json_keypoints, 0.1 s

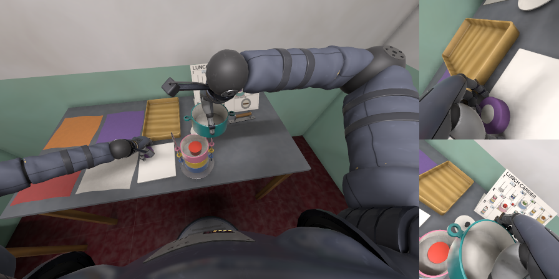R 447 -56 328, -3 1 -100, 100 3 -3, 96, tips 15 -21 118, 21 113 119, 4 112 122, -12 108 121, -29 105 101. L 538 253 29, 4 13 -99, -96 29 0, 50, tips 15 -3 124, 15 -91 125, 6 -43 74, -10 -40 66, -21 -40 59. Base. Head -9 54. Camera 122 -11 657, 58 -9 -81, -15 -99 0
{"right": {"points": [450.4, -56.5, 448.0, 389.1, -57.3, 329.6, 505.0, -54.1, 326.4], "thumb": [15.4, -20.6, 118.0], "index": [21.1, 113.3, 119.4], "middle": [4.1, 111.6, 122.3], "ring": [-12.2, 108.4, 120.6], "little": [-28.6, 105.1, 101.4]}, "left": {"points": [533.7, 237.4, 147.6, 505.0, 263.2, 28.7, 571.6, 243.0, 28.7], "thumb": [14.7, -2.8, 124.3], "index": [14.6, -91.4, 125.4], "middle": [6.4, -43.3, 74.4], "ring": [-9.6, -40.0, 66.3], "little": [-21.2, -39.5, 59.2]}, "base": [0.0, 0.0, 0.000], "head": [-0.150, 0.950]}

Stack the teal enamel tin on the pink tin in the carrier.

{"right": {"points": [452.3, -14.7, 446.1, 391.4, -15.2, 327.5, 507.3, -11.9, 324.7], "thumb": [12.4, -12.5, 120.3], "index": [19.9, 98.5, 124.3], "middle": [4.3, 105.0, 123.4], "ring": [-11.3, 102.3, 122.3], "little": [-28.6, 105.0, 101.5]}, "left": {"points": [533.4, 237.7, 148.1, 504.6, 263.5, 29.3, 571.5, 243.2, 29.2], "thumb": [14.8, -2.5, 124.3], "index": [14.6, -91.0, 125.4], "middle": [6.4, -43.3, 74.0], "little": [-21.1, -39.5, 59.2]}, "head": [-0.150, 0.947]}
